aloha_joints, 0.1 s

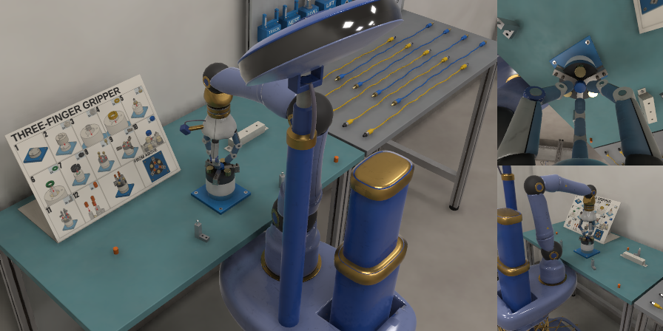R joints 25 -17 19 122 6 74 52, 326 -4 125, 0 0 -100, 50 -86 0, 25, tips 0 -21 147, 17 11 146, -18 10 146. Torso joints 390. Base. Camera -679 967 1170, 54 -58 -61, -73 -68 1
[0.438, -0.292, 0.337, 2.133, 0.096, 1.283, 0.904, 0.18, 0.000, -0.021, 0.147, 0.017, 0.011, 0.146, -0.018, 0.010, 0.146, 0.390, 0.000, 0.000, 0.000]

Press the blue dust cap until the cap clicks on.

[0.438, -0.290, 0.338, 2.138, 0.096, 1.277, 0.905, 0.18, 0.000, -0.020, 0.146, 0.018, 0.011, 0.146, -0.018, 0.010, 0.146, 0.390, 0.000, 0.000, 0.000]
